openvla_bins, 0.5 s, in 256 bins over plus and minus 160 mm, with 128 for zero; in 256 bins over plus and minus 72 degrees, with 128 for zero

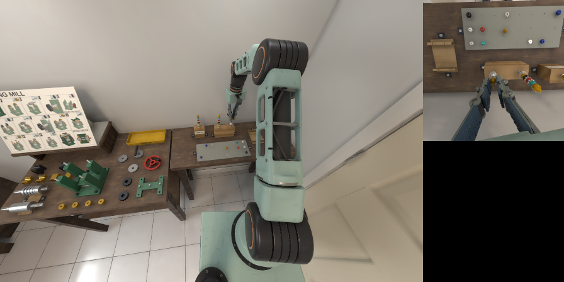R 123 -149 854, -1 62 79, -93 28 -22, 14. Base. Camera 734, 0 -62 -79

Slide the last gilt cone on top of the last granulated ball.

128 141 145 128 128 128 41 128 128 128
